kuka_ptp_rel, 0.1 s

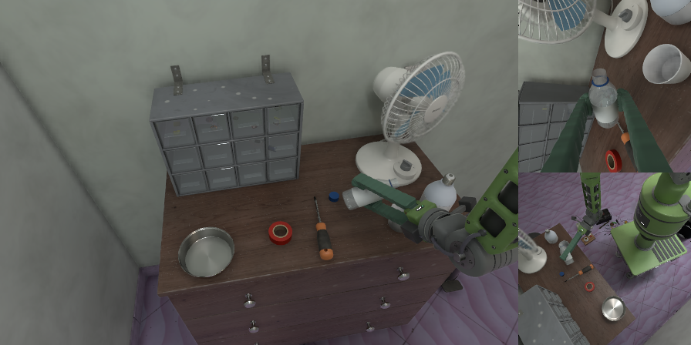R joints 12 63 117 144 60 69, 739 21 123, 79 35 -50, -29 -51 -81, 53. Torso joints 110. Camera 193 227 742, 70 10 -71, 9 -99 -5

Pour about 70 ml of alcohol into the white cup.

PTP_REL {A1 0.48, A2 1.09, A3 -0.80, A4 -0.50, A5 0.14, A6 3.68}
GRIP(50.5)
